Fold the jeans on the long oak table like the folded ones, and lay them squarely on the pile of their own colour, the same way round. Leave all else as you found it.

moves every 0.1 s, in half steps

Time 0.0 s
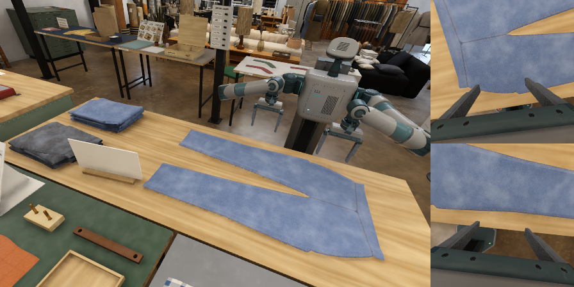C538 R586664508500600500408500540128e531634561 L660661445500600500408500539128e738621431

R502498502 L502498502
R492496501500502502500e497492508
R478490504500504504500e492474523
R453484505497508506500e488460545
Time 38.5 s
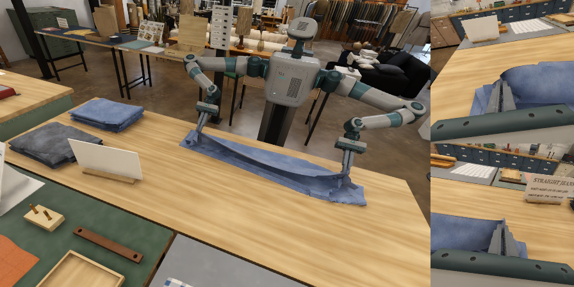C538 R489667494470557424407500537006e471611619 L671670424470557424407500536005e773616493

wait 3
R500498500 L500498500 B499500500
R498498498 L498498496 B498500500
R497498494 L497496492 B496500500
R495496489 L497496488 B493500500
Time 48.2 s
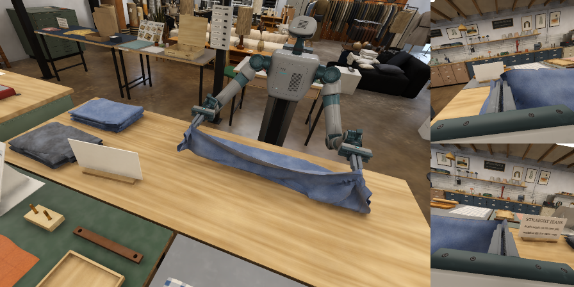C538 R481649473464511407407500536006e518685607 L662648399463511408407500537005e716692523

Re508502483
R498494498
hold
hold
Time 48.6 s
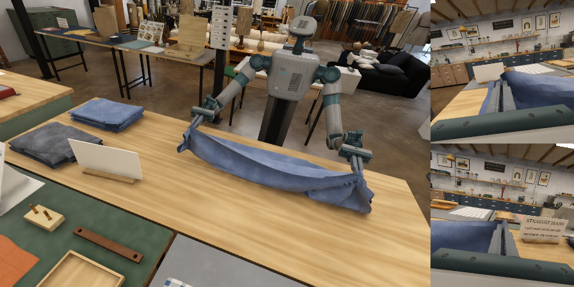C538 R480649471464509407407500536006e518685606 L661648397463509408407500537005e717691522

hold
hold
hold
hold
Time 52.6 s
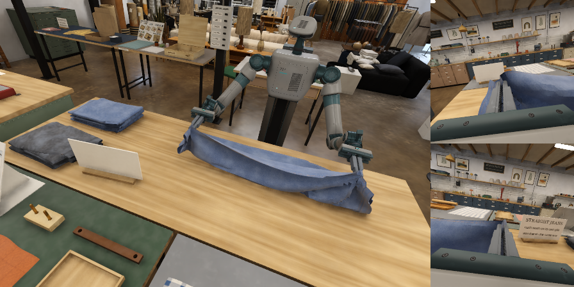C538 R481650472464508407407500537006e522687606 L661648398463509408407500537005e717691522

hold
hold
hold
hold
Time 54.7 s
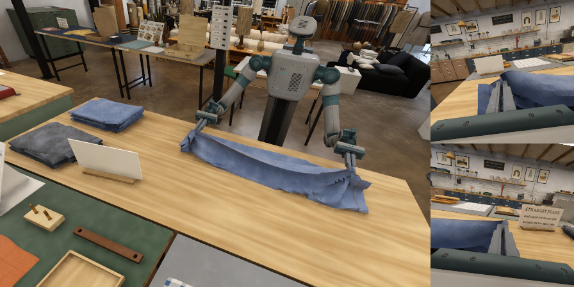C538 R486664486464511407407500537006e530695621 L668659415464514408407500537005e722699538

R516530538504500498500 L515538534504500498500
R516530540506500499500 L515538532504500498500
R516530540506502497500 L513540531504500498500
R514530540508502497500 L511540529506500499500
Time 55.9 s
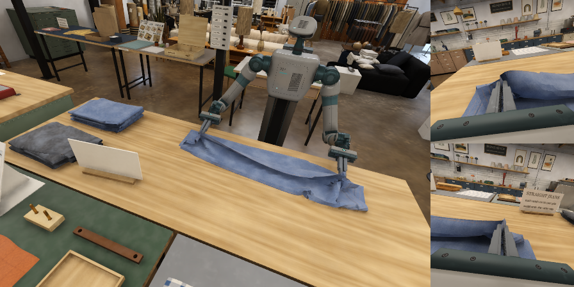C538 R493678503465523409407500536006e534697640 L673678427464523410407500537005e729703555

hold
hold
L500498502
hold
hold
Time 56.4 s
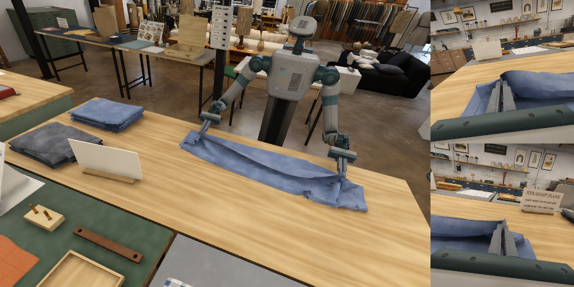C538 R493679503465524409407500536006e534697640 L673679427464523410407500537005e729703556

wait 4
R503498508502502500500 L503498506502500498500
R505500515 L505500511
R508502525 L508504517504500498500
R511504531 L510506523
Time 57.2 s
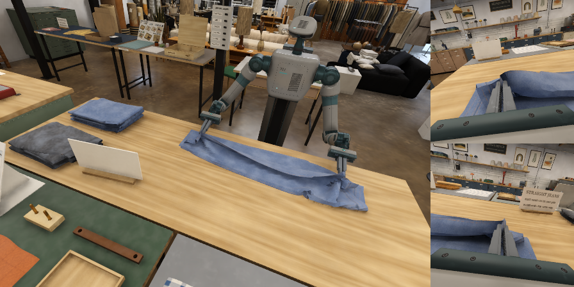C538 R494679505464524410407500537006e535697642 L673679428465525410407500537005e730703556

R512508537e517502536 L511508527
R514512542e520502540 L511512529502500498500e503506528
R516514542e524502543 L511514529502500498500
R514518542e524502543 L511516529504498498500
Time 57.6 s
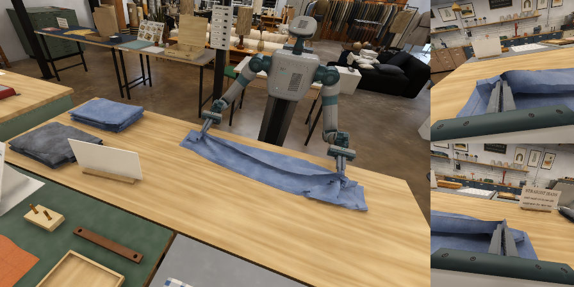C538 R495681510464524410407500537006e538697648 L675681432465526410407500537005e731704560

R512520537e522500540 L511516527504498498500
R513518533e521500536 L510516525504498498500
R511516527e517500530 L508512521504500498500
R508512523e514500521 L506510517
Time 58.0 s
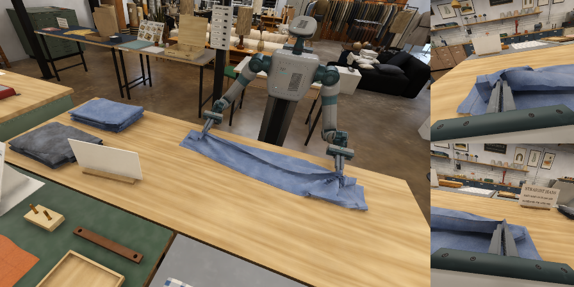C538 R498685516464524410407500537006e541697655 L676684437466529411407500536005e732704565

Re509500513 L505506511502500500500
R501502508
L502500502
hold
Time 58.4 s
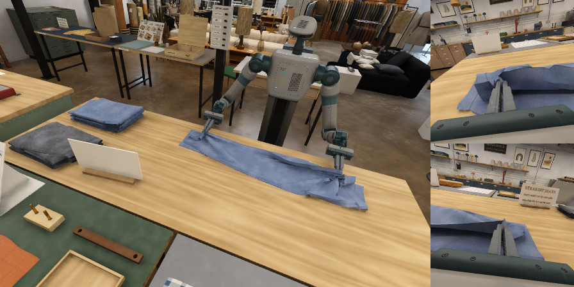C538 R498686518464524410407500537006e542697657 L677685438466529411407500536005e732704566

hold
hold
hold
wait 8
R501500506 L503500506
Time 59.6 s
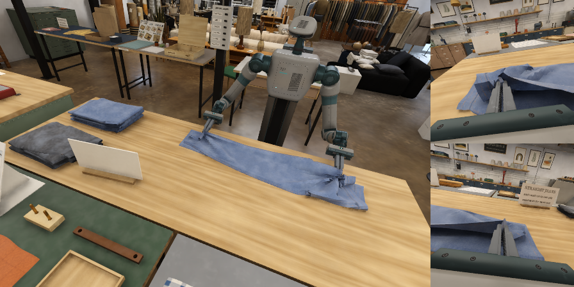C538 R498686518464524410407500537006e542697657 L676685437466530411407500536005e732704566

R503506510500498498500 L507504513
R506512517502498498500 L508510519502502498500
R506516521 L512514523
R508518523504500498500 L512518523504500498500
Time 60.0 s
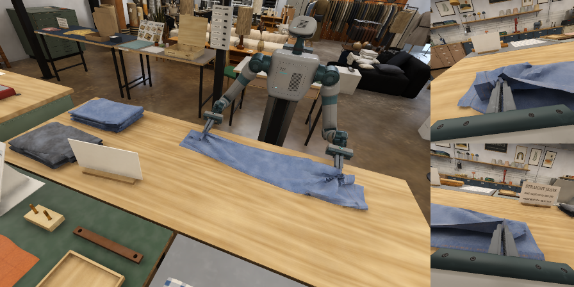C538 R499688520465525410407500536006e542696659 L677687440465530411407500537005e734704568

R506522523 L510522521
R506520519 L508522519
R505516515502500500500 L507518515502500498500
R503510510
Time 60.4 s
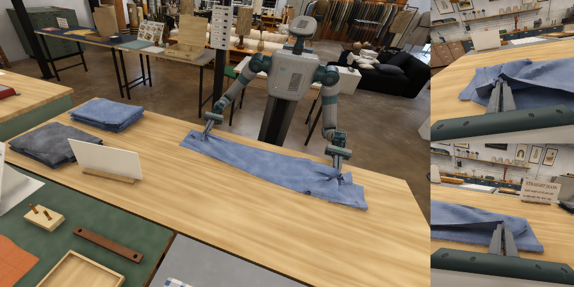C538 R500691523465527410407500536006e544696663 L679690443466532412407500536005e735704572

L503506506
L502502502502500500500
L502502502
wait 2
L502500502
hold
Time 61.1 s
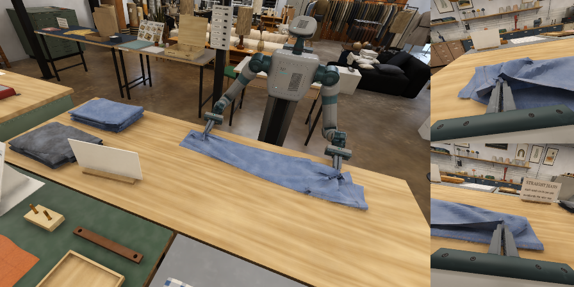C538 R500692523465527410407500536006e544695663 L679691443465532412407500537005e736704572

R500498502502500500540 L502500502500500500540
R493498505502502498540 L508500499502500500540
R487496507502502498540 L516500498502500498540e527488491
R479494512502502498514e485492505 L525496492502500498522e548478483
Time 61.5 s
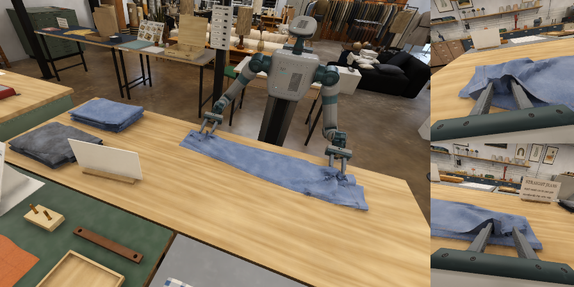C538 R499692524465528411407500537058e543695663 L680691443466533412407500537048e737703572

R472494515504500498500e475482510 L533496493e558472484
R469492525506500499500 L540494498504500498500e570466487
R473490533510500497500 L543490508506500499500e577458491
R484486541513500495500 L542486520506500499500e575458497
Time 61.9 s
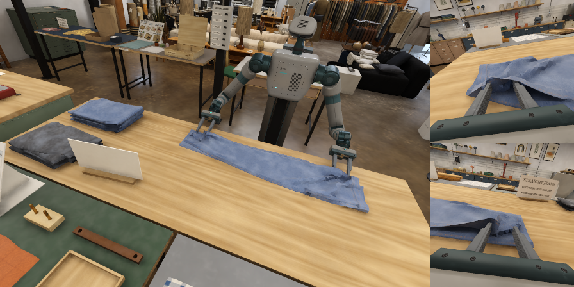C538 R494691527465532412407500537060e538691666 L686691442466535413407500537060e748698570

R494482546515500495500 L539482532508500497500e564462504
R503476549515500495500 L535476538510500497500
R509472547515500493500 L528472541511500495500
R512466543515500493500 L524468539513500495500
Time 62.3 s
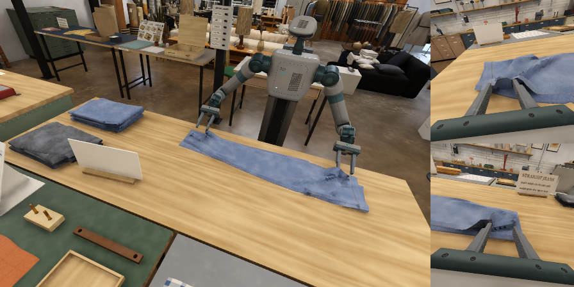C538 R494688535466540415407500537060e533685672 L692687448467540415407500536060e758692570

R510462537515500493500 L521464536513500495500
R511456531515500495500 L519460532513500495500
R510454525513500495500 L515456528513500495500
R508454519513500495500 L514456525513500495500
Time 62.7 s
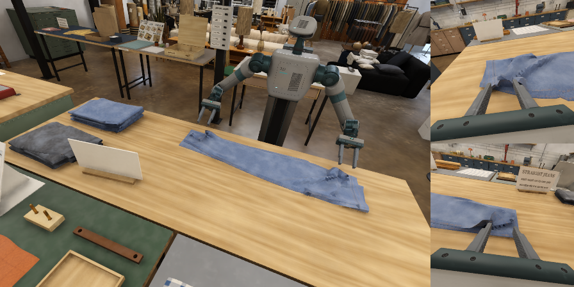C538 R495682540468547418407500537060e526678674 L695682452468546417407500536060e764687568

R507456515510500497500 L510456521511500495500e526470462
R505462511508500497500 L508462517508500497500e519476466
R505468509506500499500 L507472513508500497500e515480471
R503480506504500498500 L505482509e510486479
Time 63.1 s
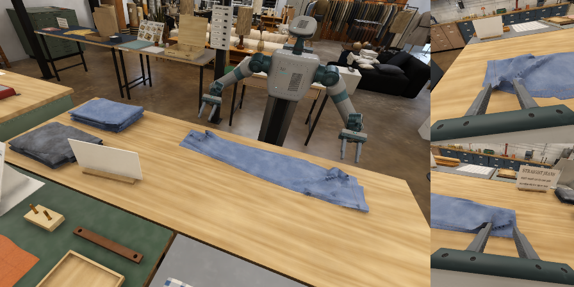C538 R496675542469552421407500537060e519673673 L696675456469552421407500536060e768682562

L504490504
hold
hold
hold
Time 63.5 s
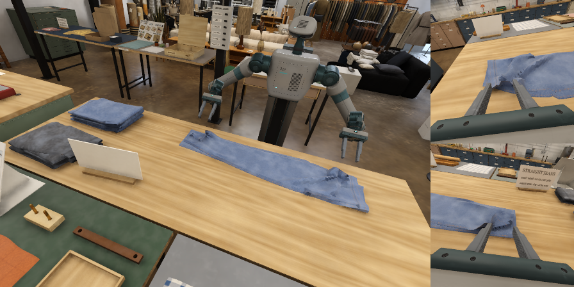C538 R497674542469553421407500537060e517672673 L697674456469554421407500536060e769681560

R500496496504498498490 L502496498504500498496
R501494488508498497500 L505496492508500497500
R500492478517498494500 L507494487517502494500
R501490468523498492500 L512494481523502492500
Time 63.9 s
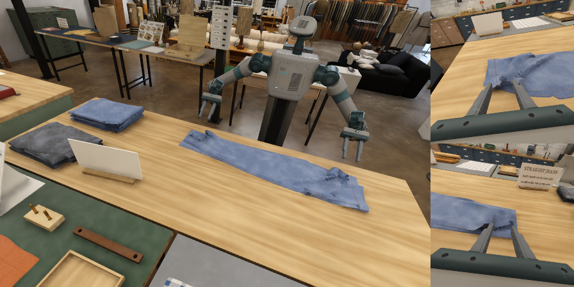C538 R497673540471557423407500536050e513669669 L697674455470557424407500536056e770679556

R500488462529500489500e407436406 L514490477529500489500
R498488460533500487500e408430393 L516490475533500487500
R498490460535500487500 L516490475535500487500
R498490462535500487500 L516492475535500487500
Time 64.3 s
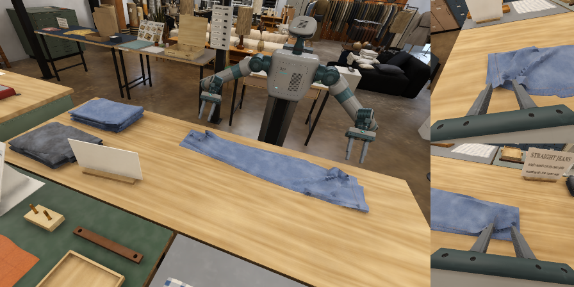C538 R496672533475572435407500536050e498659653 L699673451474572435407500537056e773668540

R498492462533500487500 L516494477535500487500e501428410
R498496462533500487500 L516498477533500487500e504420418
R498500462531500489500 L514502479531500487500e503420426
R500504460531498489500e485482390 L512504479531500489500e499426432
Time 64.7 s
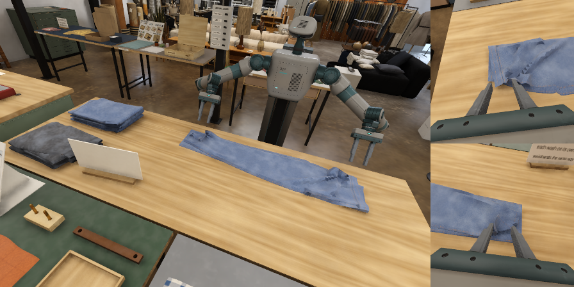C538 R496672527480584450407500537050e491653634 L701672446480585450407500537056e773656526

R500508462529498489500e486474400 L510508481529500489500e492436439
R498512462527500489500e487466410 L508512481529500491500e486446442
R498518464527500489500e490466419 L508518483527500491500e481456448
R499522466525500490500e493468423 L506520482525500490500e479462452
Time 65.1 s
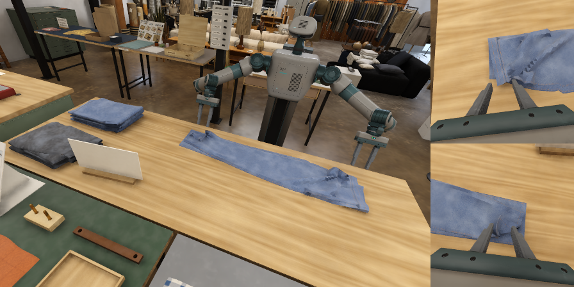C538 R495674520486593465407500536050e488648618 L703675443486593465407500536056e771646517

R497524466525500490500e497470427 L504522484523502490500e474468453
R497526466523500492500e499470430 L502524484523500490500e472472455
R497526468521500492500e500470434 L501524486521500492500e470480459
R499526472519500492500e502472440 L501522486519500492500e469486463
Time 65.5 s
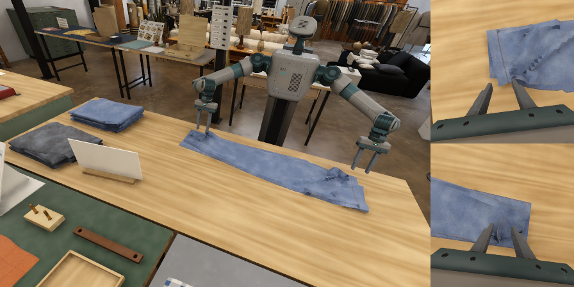C538 R495679514492597478407500536050e488643607 L703679440492597479407500537056e767641509

R498520478517500494500e503474452 L501518488515500493500e473488469
R498516484513500495500e502480460 L501514492513500495500e478488476
R499508490e503488474
hold
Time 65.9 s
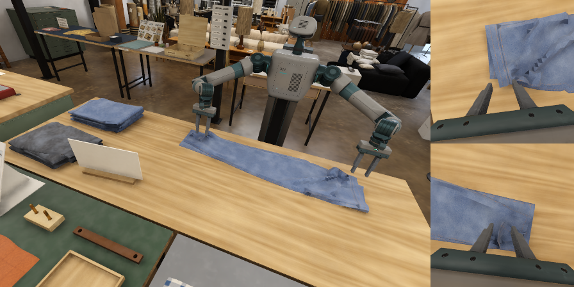C538 R494682510495599487407500536050e488639600 L703682438495599487407500537056e764639506

hold
hold
hold
R500506502502500500500 L498504502502500500500
